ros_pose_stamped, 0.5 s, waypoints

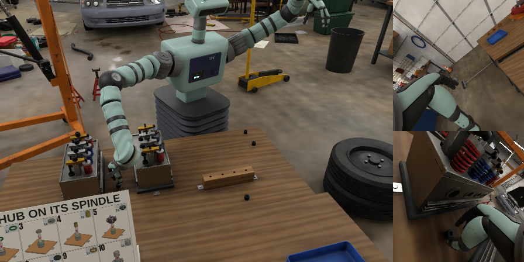R 333 -592 32, 0 0 -100, -99 -15 0, 16, tips 12 20 104, 13 59 105, 5 37 62. L 458 316 536, 0 0 -100, -100 0 0, 81, tips 13 10 103, 18 -89 104, 3 -90 105. Base. Camera 1261 -844 834, -70 48 -53, 57 82 -1
right_pose: {position: {x: 0.3333, y: -0.5924, z: 0.0325}, orientation: {x: -0.758, y: 0.653, z: 0.000, w: 0.000}}
right_gripper: {position: 0.0158}
right_thumb: {thumb_x: 0.0124, thumb_y: 0.0195, thumb_z: 0.1041}
right_index: {index_x: 0.0127, index_y: 0.0592, index_z: 0.1054}
right_middle: {middle_x: 0.0052, middle_y: 0.0367, middle_z: 0.0624}
left_pose: {position: {x: 0.4581, y: 0.3159, z: 0.5363}, orientation: {x: -0.707, y: 0.707, z: 0.000, w: 0.001}}
left_gripper: {position: 0.0806}
left_thumb: {thumb_x: 0.0127, thumb_y: 0.0103, thumb_z: 0.1033}
left_index: {index_x: 0.0178, index_y: -0.0890, index_z: 0.1043}
left_middle: {middle_x: 0.0035, middle_y: -0.0895, middle_z: 0.1052}
base: {forward: 0.0000, left: 0.0000, turn_left: 0.000}

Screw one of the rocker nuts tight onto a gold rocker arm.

right_pose: {position: {x: 0.3336, y: -0.5938, z: 0.0155}, orientation: {x: -0.763, y: 0.647, z: 0.000, w: 0.000}}
right_gripper: {position: 0.0093}
right_thumb: {thumb_x: 0.0124, thumb_y: 0.0236, thumb_z: 0.1041}
right_index: {index_x: 0.0127, index_y: 0.0542, index_z: 0.1054}
right_middle: {middle_x: 0.0052, middle_y: 0.0367, middle_z: 0.0618}
left_pose: {position: {x: 0.4584, y: 0.3157, z: 0.5362}, orientation: {x: -0.707, y: 0.707, z: 0.000, w: 0.001}}
base: {forward: 0.0000, left: -0.0002, turn_left: 0.000}
